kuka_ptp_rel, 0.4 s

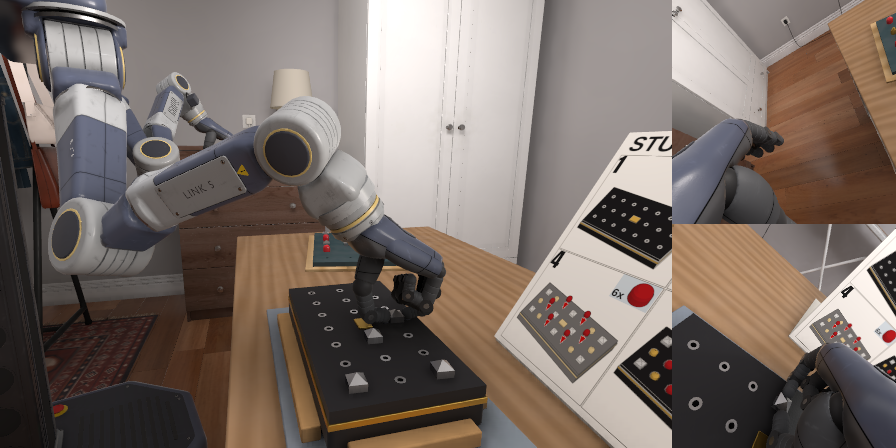R joints 85 42 -30 75 43 -80 -36, 376 -643 47, 0 0 -100, 96 -27 0, 7, tips 17 31 107, 18 61 108, 7 45 62, -10 43 56, -22 42 50. L joints -58 59 65 134 -44 -108 -47, 402 175 194, 0 -1 -100, -100 0 0, 96, tips 15 12 123, 21 -106 124, 4 -106 125, -13 -107 122, -28 -104 102. Torso joints 454. Base. Camera 108 -942 248, 51 83 -21, 85 -52 0

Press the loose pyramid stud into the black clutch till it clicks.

R: GRIP(11.7)
R: SET_thumb({thumb_x -0.1, thumb_y -0.6, thumb_z 0.0})
R: SET_index({index_x -1.1, index_y 4.1, index_z 0.1})
R: SET_middle({middle_x 0.0, middle_y -0.2, middle_z 4.5})
R: SET_ring({ring_x 0.1, ring_y -2.3, ring_z 4.2})
R: SET_little({little_x -0.4, little_y -2.0, little_z 4.1})
